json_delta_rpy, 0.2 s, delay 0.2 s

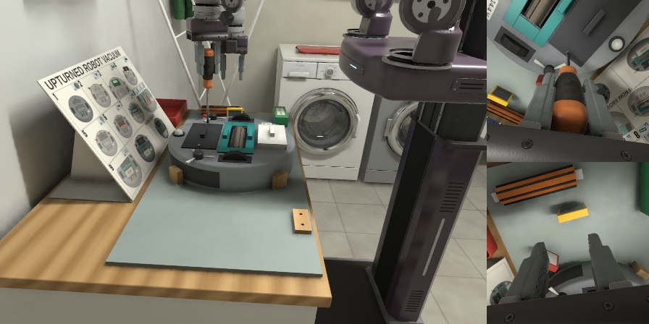R 459 -214 171, 0 0 -100, -100 1 0, 46. L 509 5 238, 1 0 -100, 89 46 1, 30. Base. Camera 386 914 436, 2 -89 -46, -100 -4 3

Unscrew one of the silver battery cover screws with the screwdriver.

{"left": {"position": {"x": 1.1, "y": -1.2, "z": 0.0}, "rotation": {"roll": 0.0, "pitch": 0.0, "yaw": 25.2}, "grip": 0.22}}
